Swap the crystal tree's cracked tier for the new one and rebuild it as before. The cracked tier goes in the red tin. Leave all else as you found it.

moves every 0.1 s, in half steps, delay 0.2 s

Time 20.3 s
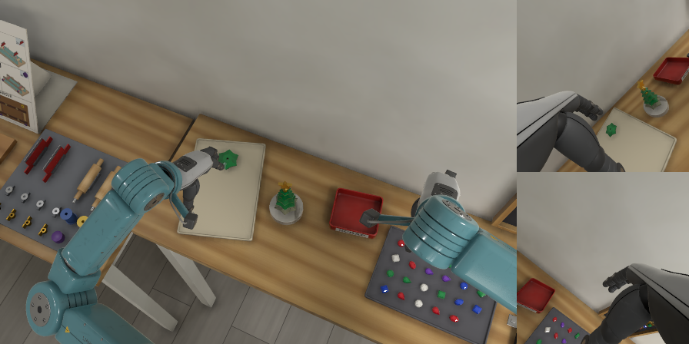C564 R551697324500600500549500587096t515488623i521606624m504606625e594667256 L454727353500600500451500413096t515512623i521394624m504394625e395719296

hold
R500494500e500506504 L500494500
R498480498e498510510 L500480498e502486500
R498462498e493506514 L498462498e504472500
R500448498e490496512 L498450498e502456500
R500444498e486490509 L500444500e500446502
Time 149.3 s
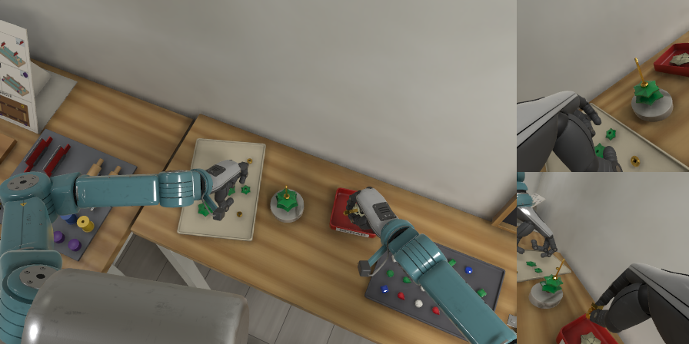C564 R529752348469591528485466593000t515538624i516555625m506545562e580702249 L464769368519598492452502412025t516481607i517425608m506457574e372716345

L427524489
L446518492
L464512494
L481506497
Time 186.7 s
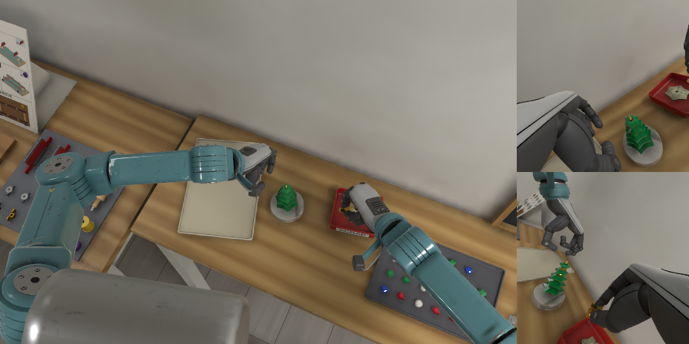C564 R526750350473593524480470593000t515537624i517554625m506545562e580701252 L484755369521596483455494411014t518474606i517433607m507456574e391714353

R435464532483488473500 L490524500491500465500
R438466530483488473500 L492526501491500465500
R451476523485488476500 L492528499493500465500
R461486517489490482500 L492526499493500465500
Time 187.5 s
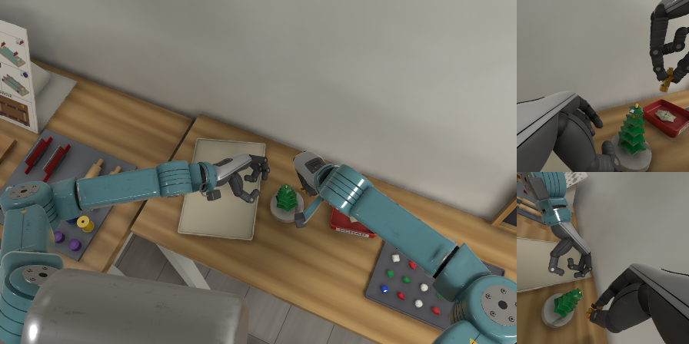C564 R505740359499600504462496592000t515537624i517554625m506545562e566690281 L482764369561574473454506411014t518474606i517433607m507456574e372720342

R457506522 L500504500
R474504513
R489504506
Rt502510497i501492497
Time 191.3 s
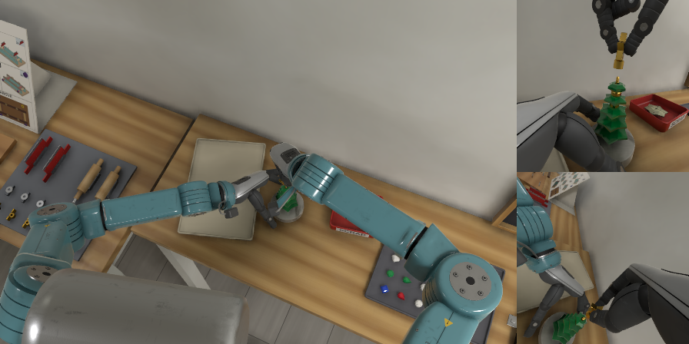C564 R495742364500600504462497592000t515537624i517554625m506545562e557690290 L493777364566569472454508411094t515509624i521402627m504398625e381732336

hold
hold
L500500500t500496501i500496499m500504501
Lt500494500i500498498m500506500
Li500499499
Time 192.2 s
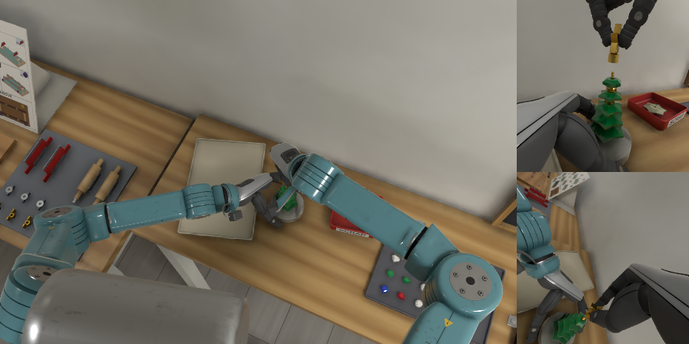C564 R495742364500600504462496592000t515537624i517554625m506545562e557690290 L494778363566569472455508411084t516503624i521402625m504404625e383734335

Lt500496500i500504500m500499500
Lt500496500i500504500
Lt500496500i500499500
Lt500496500i500499500
Lt500496500
Lt501490500i500509500m500505500
Lt501478498i500518500m500509500
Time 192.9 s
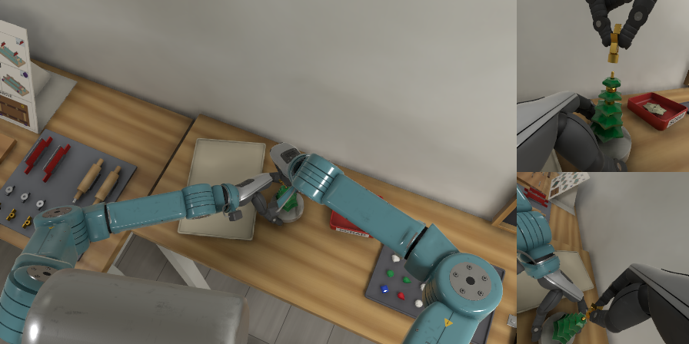C564 R495742364500600504462496592000t515537624i517554625m506545562e557690290 L494778363566569472455508411074t515494624i521406625m504404625e383734335

L500502500t502467495i499524499m500513499
L498508500i499520499m500513499
L496514503t502466493i499519498m500517498
L495518505
L493522505i498520498
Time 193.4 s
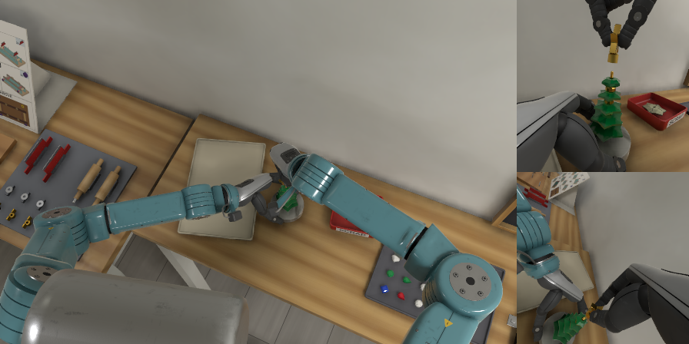C564 R495741364500600504462496592000t515537624i517554625m506545562e557690290 L494778363567569472455508411067t515491624i522414626m504405625e383734335

L492522503m500517499
Ri501493497
hold
hold
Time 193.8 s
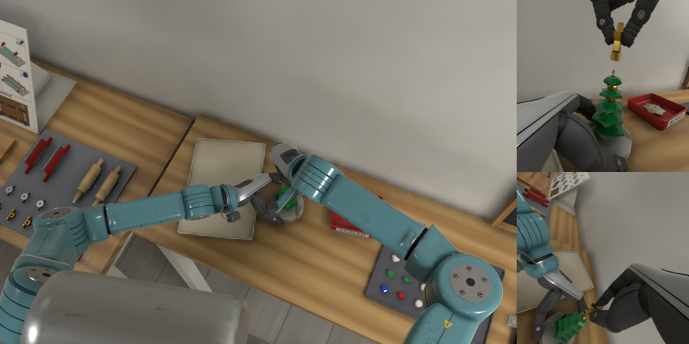C564 R495741364500600504462496592000t515537624i517554625m506545562e557690290 L494778364568568472454510412066t518491624i523414626m504406625e382734334

R501504504498500498500
R501508504496500499500 Lt498466494m500517499
R501510506493500497500
R501512506491500498500
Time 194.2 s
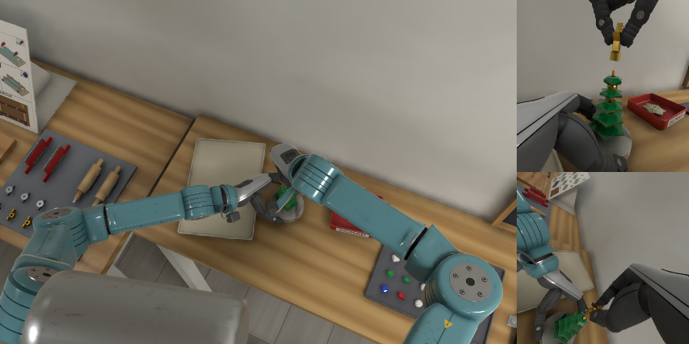C564 R495742364500600503462497592000t515538624i516555625m506545563e557690290 L494778364568568472454510412066t518491624i523414626m505406625e382734334

R501512506
R501514504
R500514502
R500512502
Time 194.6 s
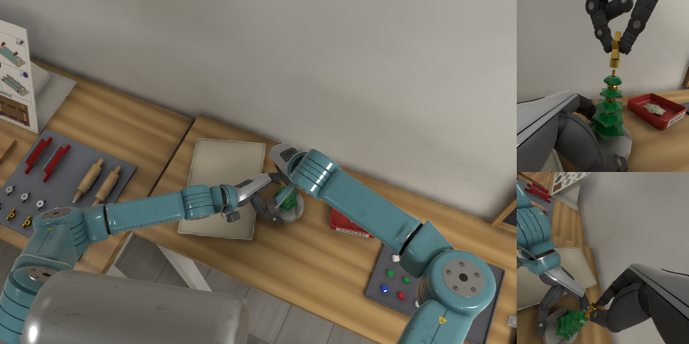C564 R495744365502600499462502592000t515538624i516555625m506545563e555690291 L494778364568568472454510412066t518491624i523414626m505406625e382734334

R500508502498504500500
R500504502498506500500 Lt497466493
R500502502500512500500
R500502502500516500500
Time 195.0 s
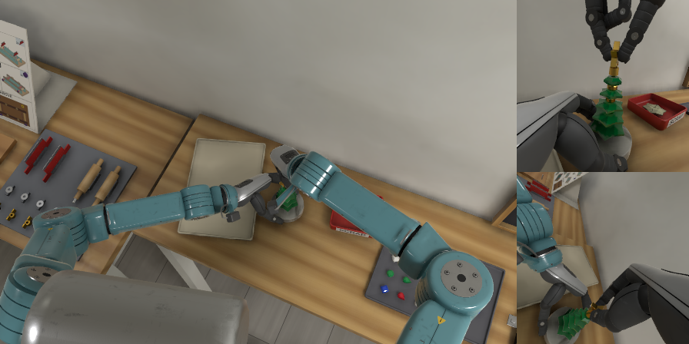C564 R495746365501600498462502593000t515538624i516555625m506545563e555691291 L494778364568568472454510412066t518491624i523414626m505406625e382734335

R500502502500524500500
R500502502500528500500
R500502502500532500500
R500502502500534500500
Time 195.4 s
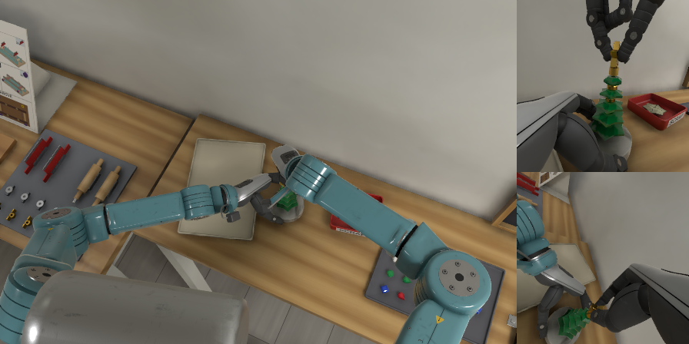C564 R496746365501600498473502596000t515538624i516555625m506545563e554692292 L494778364568568472454510412066t518491624i523414626m505406625e382734334

R500502502500534500500e484496511
R500502502500534500500 Lt496466494m501517499
R500502502500534500500
R500502502498532498500
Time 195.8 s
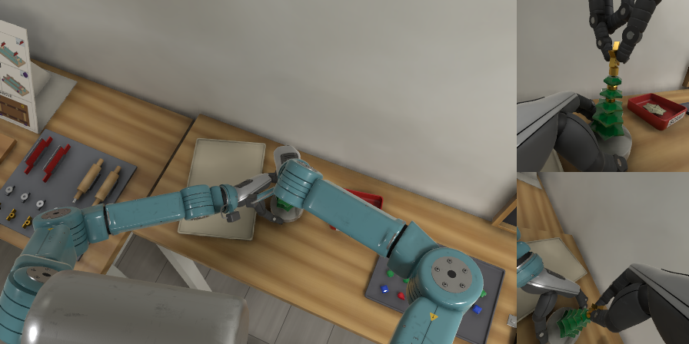C564 R495746365500600498497502600000t515538624i516555625m506545563e552692293 L494778364568568472454510412066t518491624i523414626m505406625e382734334

R500502502498526498500
R500502502500520500500
R502502502500514500500t504509497
R500502502500508500500
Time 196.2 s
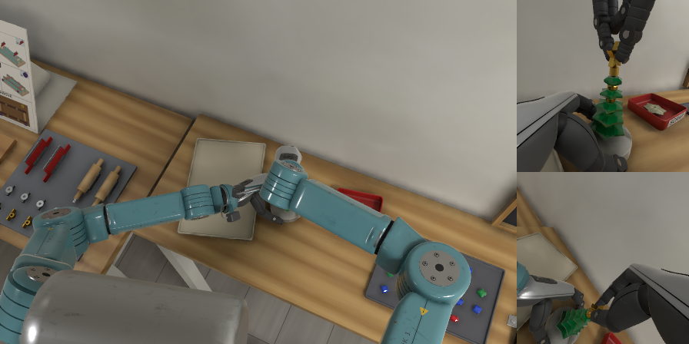C564 R495746365500600498519502598000t515538624i516555625m506545563e548692296 L494778364568568472454509412066t518491624i524414626m506406625e382734334

R500502502500504500500
hold
hold
Rt502507498i501494498
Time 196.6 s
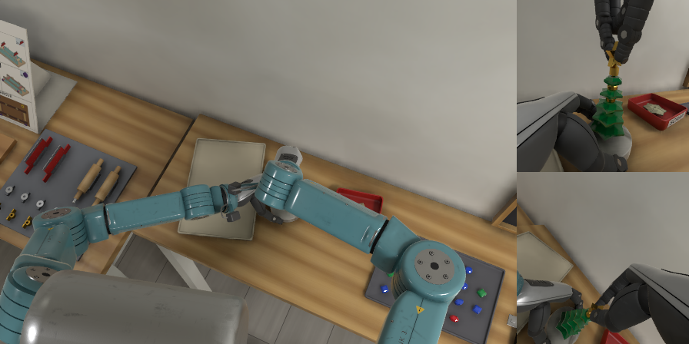C564 R496746365500600498526502596000t515538624i516555625m506545563e547693296 L494778364568568472454509412066t518491624i524414626m506406625e382733334

R500500502t500502499i500498499
Rt500499500i500501500
Rt500499500i500501500
R500502500504498499500t501498500i500502500
R499502496510494498500t501497500i500502500
R499504494512492498500t500493500i499506500m500500502
R501504494512490498500t500488500i499513500
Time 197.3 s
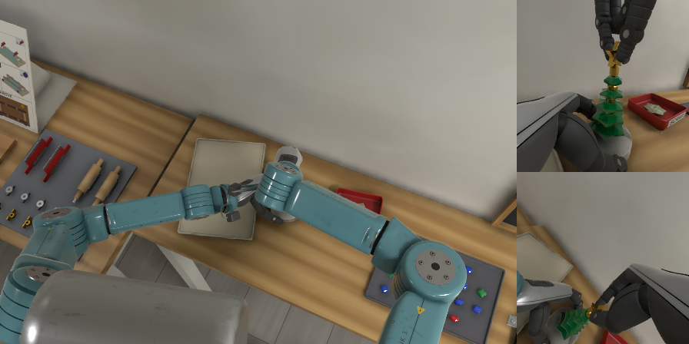C564 R495746364500600500525500597000t515536624i516558625m506545563e547693296 L494778364568568472454509412066t518491624i524414626m506406625e382733334

R499504494512490498500t500484500i499521499m500499507 Lt495466493
R499504494512492498500t500486500i500515500m500499504
R499504494512492498500i500507500m500499508
R499504494512492498500m500500506
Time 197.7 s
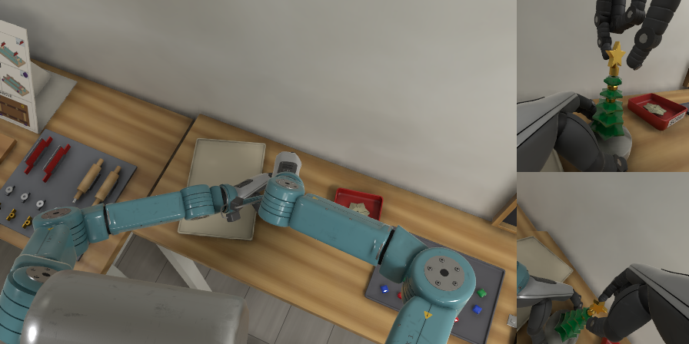C564 R495746363502600509519491598021t515523624i515574625m506544567e551694294 L494778364568568472454509411066t517491624i523414626m506406625e382733334

R499504494512492500500e514502489
R501504494512492500500
R511502494508494499500m500500501
R516502489
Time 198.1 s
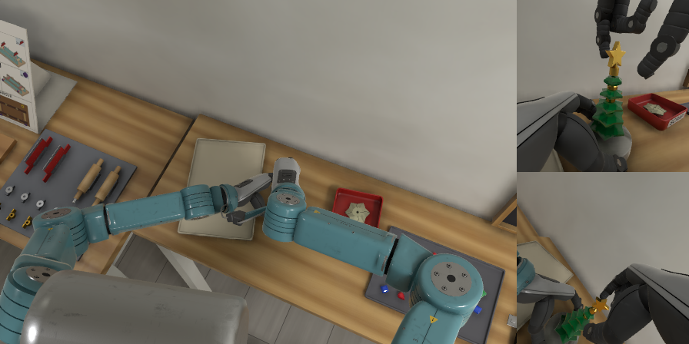C564 R495747362502598518513482597029t515517624i515577625m506544574e553696291 L494778364568568472454509411066t517491624i523414626m506406625e382734334

R519502482
R513502473
R500502469
R485502472i500497500
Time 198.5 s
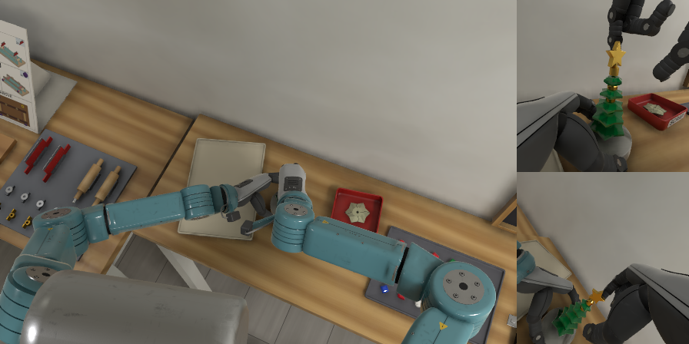C564 R498747358502598521511479597029t515517624i515579625m506544574e557696288 L494778364568568472454509411066t517491624i524414626m506406625e382733334

R472502483
R467502496e475500521
R468500512i501497500
R474500527
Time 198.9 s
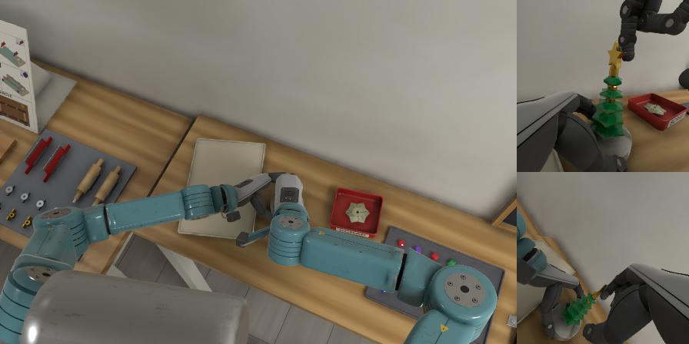C564 R495747353502598521511479597029t515517624i515577625m506544574e558697287 L494778364568568472455509411066t517491624i523414626m506406625e382733334

R490500536i500500501
R505502536
R522502531i500503501
R532502519
